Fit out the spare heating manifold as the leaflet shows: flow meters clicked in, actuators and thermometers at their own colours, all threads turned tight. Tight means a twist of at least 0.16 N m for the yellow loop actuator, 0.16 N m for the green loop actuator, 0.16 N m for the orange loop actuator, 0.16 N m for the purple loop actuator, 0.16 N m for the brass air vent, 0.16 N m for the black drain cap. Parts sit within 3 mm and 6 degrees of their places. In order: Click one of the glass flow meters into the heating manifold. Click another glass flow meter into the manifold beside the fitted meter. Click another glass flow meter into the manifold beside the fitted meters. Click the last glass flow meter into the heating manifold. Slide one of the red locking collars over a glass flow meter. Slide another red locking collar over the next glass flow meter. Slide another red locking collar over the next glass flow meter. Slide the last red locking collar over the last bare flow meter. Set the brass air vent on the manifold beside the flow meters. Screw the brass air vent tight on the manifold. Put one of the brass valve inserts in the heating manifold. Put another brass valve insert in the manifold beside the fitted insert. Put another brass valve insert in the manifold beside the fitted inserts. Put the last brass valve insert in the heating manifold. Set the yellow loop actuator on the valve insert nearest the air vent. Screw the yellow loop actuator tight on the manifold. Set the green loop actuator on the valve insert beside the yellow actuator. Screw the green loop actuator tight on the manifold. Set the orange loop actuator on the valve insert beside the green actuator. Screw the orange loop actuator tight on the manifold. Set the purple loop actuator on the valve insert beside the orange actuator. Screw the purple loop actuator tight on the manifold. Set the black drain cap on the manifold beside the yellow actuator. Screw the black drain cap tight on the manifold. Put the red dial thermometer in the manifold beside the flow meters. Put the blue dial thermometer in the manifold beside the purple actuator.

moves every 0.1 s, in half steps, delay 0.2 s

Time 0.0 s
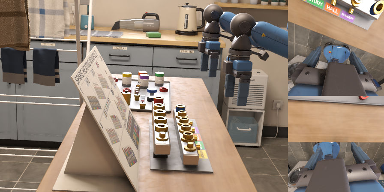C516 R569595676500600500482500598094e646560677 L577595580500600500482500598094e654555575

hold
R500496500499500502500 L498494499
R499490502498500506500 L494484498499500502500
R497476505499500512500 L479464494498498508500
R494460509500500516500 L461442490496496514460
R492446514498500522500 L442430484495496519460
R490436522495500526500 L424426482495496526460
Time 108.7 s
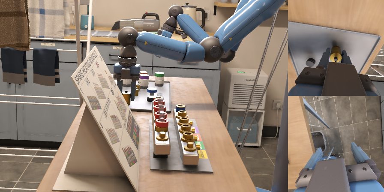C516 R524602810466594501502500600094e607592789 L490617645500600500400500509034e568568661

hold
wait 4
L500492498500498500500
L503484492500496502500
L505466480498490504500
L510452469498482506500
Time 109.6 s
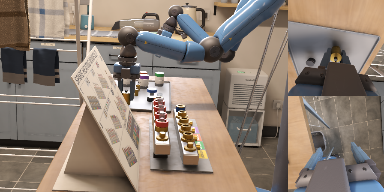C516 R523602810466594501502500600094e607592789 L490616645500600500400500508033e568568660

L513446457497476512500
L516450447497472518500
L514450443497472520500
L514452443497472520500
L514450441497470520500
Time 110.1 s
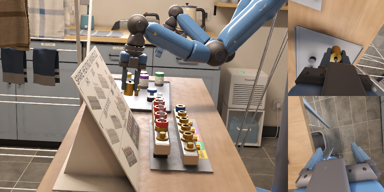C516 R524602810466594501502500600094e607592789 L493603634489599497401488488033e571571657

L516448437499468518500
L518444433499466514500
L520444433501466510500
L522450433504466506500
L523460431504464504500
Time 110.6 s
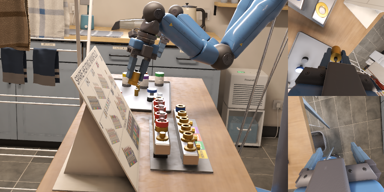C516 R524602810466594501502500600094e607592789 L497589616475596489413473459033e576573650

L523476431504464504500
L524490433506466502500
L524496433506466502500
L524498433506466502500
L524500433506466500500
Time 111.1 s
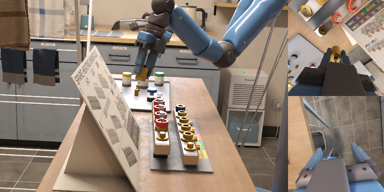C516 R524602810466594501502500600094e607592789 L504582598475596486432472432033e576569641

L524498433506466498500
L524498435508464499500
L524498435510464497500
L526498438511466493500
L526500442511470491500
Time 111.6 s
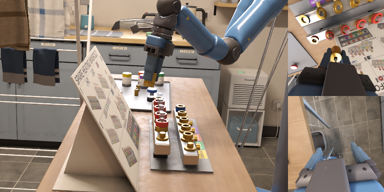C516 R524602810466594501502500600094e607592789 L510582579481597486459479411033e577564632

L524504447515472489500
L521504453517472485500
L519506461515476485500
L516506471511482489500
L511504481504490494500
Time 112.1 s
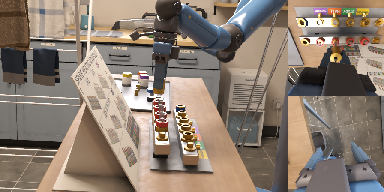C516 R524602810466594501502500600094e607592789 L516583564495600496484495401033e575552620

L505500492502496498500
hold
hold
L500498500
hold
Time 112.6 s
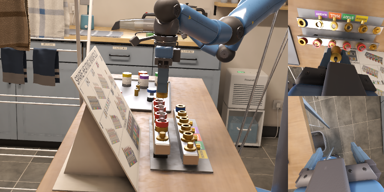C516 R524602810466594501502500600094e607592789 L518584561500600500491500400033e574545616

B500501500
B500506500
B500516500
B500528500
B499537500
B499544501
B499548501
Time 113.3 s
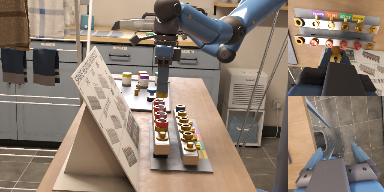C516 R523603804466594500502501600094e607592783 L518583556500600499491499400033e573545609

B500550500
B500548500
B500543500
B499536500
B500527500
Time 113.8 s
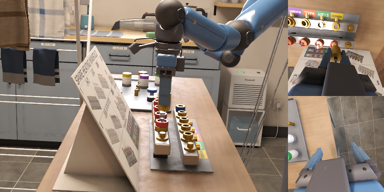C516 R523602777466594501502500600094e607592757 L518584528500600500491500400033e574544583

B500517500
hold
hold
hold
hold
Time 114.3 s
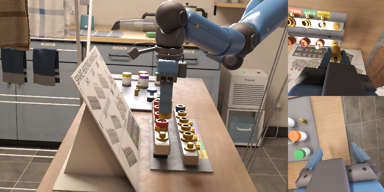C516 R523602763466594501502499600094e607592744 L518585514500600501491501400033e574544570

hold
hold
hold
hold
hold
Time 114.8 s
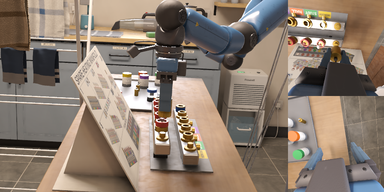C516 R523602764466594501502500600094e607592744 L518584515500600500491500400033e573545570

L500500502
L500508502
L500520502
L500532502
L500536504
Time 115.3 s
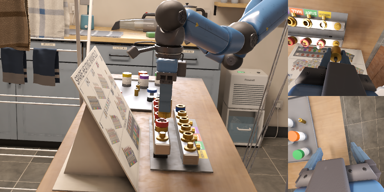C516 R523602765466594501502500600094e607592744 L518585516500600500491500400033e574545570

L498532504
L498520504
L500510502
L502504500
hold
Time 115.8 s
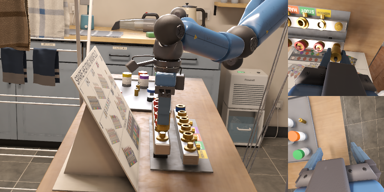C516 R523602764466594501502500600094e607592744 L518594516500600500491500400033e574547572

hold
L500498500
hold
hold
hold
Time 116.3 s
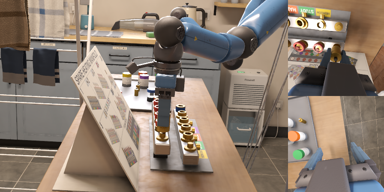C516 R523602764466594501502500600094e607592744 L518594516500600500491500400033e574548572

hold
hold
L500500498
L498502496
hold
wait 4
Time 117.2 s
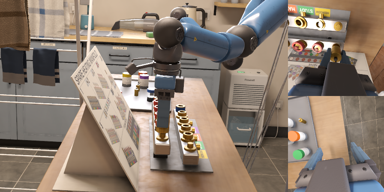C516 R523602764466594501502500600094e607592744 L518595516500600500491500400033e574547571

hold
L500500498
L500504498
L500506500
L500508500
L500510500
L500512500
L500510500
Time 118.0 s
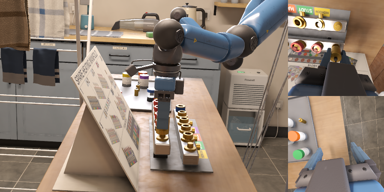C516 R523602764466594501502500600094e607591744 L517596515500600500491500400033e574547571

hold
hold
hold
L498502500500546500500
L498502500500594500500
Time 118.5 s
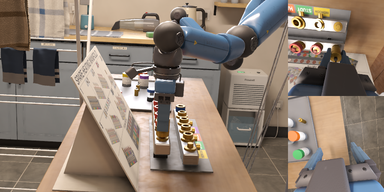C516 R523602764466594501502500600094e607592744 L518597516500600500491500400033e574547571

L498502500500610500500
L500502500500610500500
L500502500500608500500
L500502500500608500500
L498502500500610500500
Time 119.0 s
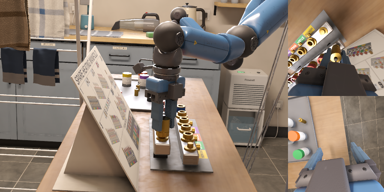C516 R523602764466594501502500600094e607592744 L518597516500600500418500442033e574547571

L498502500500610500500
L498502500500610500500
L498502500500610500500
L500502500500608500500
L500502500500608500500
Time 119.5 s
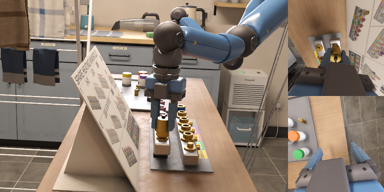C516 R523602764466594501502500600094e607592744 L518598516500600500409500542033e574547571

L500502500500610500500
L500500500500610500500
L498500500500610500500
L498500500500610500500
L500500500500610500500
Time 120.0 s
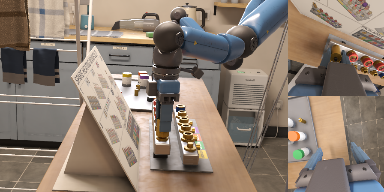C516 R523602764466594501502500600094e607592744 L518598516500600500490500599033e574547571

L500500500500610500500
L500500500500608500500
L500500500500608500500
L500500500500610500500
L500500500500610500500
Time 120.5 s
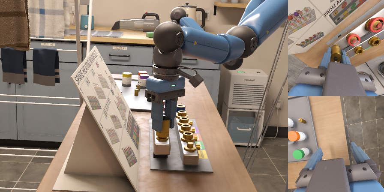C516 R523602764466594501502500600094e607592744 L518598516500600500581500559033e574547571

L498500500500610500500
L498500500500602500500
L500500500500564500500
hold
hold
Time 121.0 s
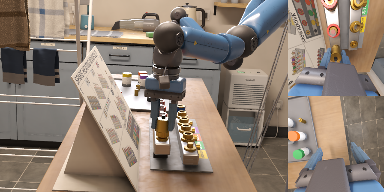C516 R523602764466594501502500600094e607592744 L518598516500600500594500466033e574547571

L500500500500500500500
L500500500500500500510
L498500500500500500509
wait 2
L500500500500492498500
L502500500500454500500
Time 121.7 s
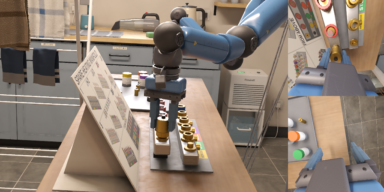C516 R523602764466594501502500600094e607592744 L517598516499600500593501462043e574547571

L502498500500412500500
L502498500500394500500
L500500500500392500500
L500500500500392500500
L500500500500390500500
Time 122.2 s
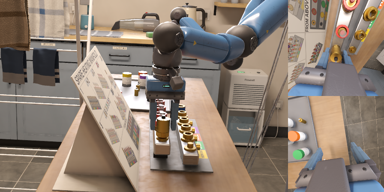C516 R523602764466594501502500600094e607592744 L518598516500600500599500517042e574547571

L500500500500390500500
L500500500500390500500
L500498500500390500500
L500498500500390500500
L500498500500392500500
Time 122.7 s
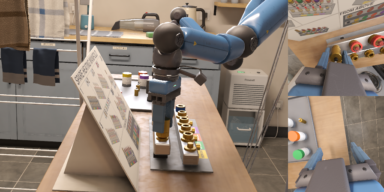C516 R523602764466594501502500600094e607592744 L517598516500600500535500594042e574547571

L502500500500392500500
L502500500500390500500
L500500500500390500500
L500498500500390500500
L500498500500392500500
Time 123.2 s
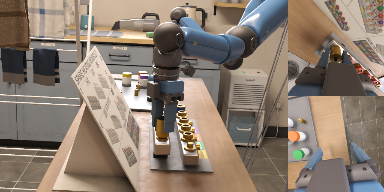C516 R523602764466594501502500600094e607592744 L518598516500600500437500578042e574547571

L500500500500392500500
L500500500500390500500
L500498500500390500500
L502498500500390500500
L502500500500392500500
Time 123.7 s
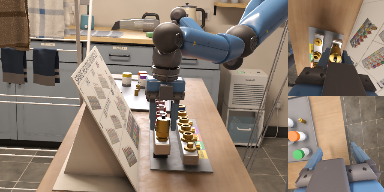C516 R523602764466594501502500600094e607592744 L517598515500600500401500485042e574547571

L500500500500392500500
L500498500498390500500
L500498500498390500500
L500500502500390500500
L500500500500398500500
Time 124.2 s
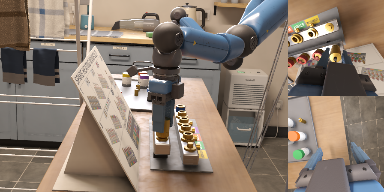C516 R523602764466594501502500600094e607592744 L518598515500600500463500407042e574547571

L500500500500438500500
L500498500500478500500
hold
L502500500500500500460
L502500500500502500460
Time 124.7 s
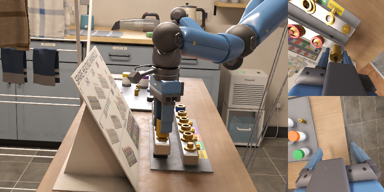C516 R523602764466594501502500600094e607592744 L517598516500600500532500405042e574546571

L500500500500502500460
L500498500500500502462
hold
L500498500500500500500
L500498500500508500500
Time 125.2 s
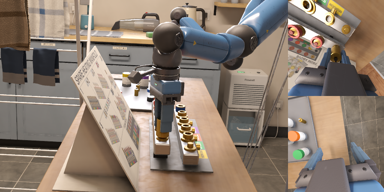C516 R523602764466594501502500600094e607592744 L518598516500600500532500405033e574547571

L500498500500546500500
L500498500500588500500
L500498500500606500500
L500498500500608500500
L500498500500608500500
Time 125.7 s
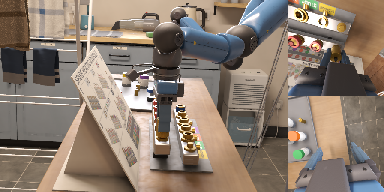C516 R523602764466594501502500600094e607592744 L518598516500600500498500400033e574547571

L500498500500610500500
L500498500500610500500
L500498500500610500500
L500498500500610500500
L500498500500610500500
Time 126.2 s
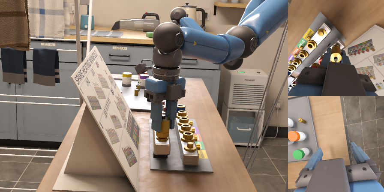C516 R523602764466594501502500600094e607592744 L518598516500600500413500451033e574548572

L500498500502608500500
L498498500500610500500
L498498500500610500500
L498498500500610498500
L498498500500610498500
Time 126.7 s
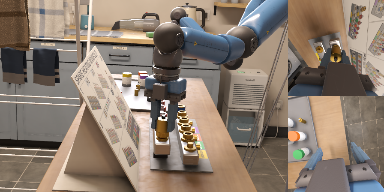C516 R523602764466594501502500600094e607592744 L518598516500600500414500551033e574548572

L498498500500608498500
L498498500500608498500
L498498500500610498500
L498498500500610498500
L498498500500610498500
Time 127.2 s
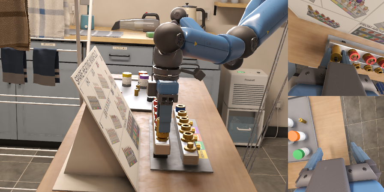C516 R523602764466594501502500600094e607592744 L518598516499600500500500600033e574547572

L498498500500610500500
L498498500500610500500
L498498500500610500500
L498498500500610500500
L498498500500610500500
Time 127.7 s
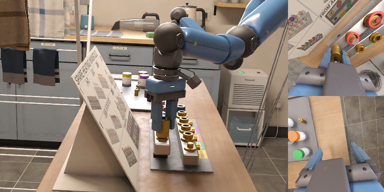C516 R523602764466594501502500600094e607592744 L518598516500600500587500550033e574547571

L498498500500602500500
L498496500500562500500
L500496500500522500500
hold
hold
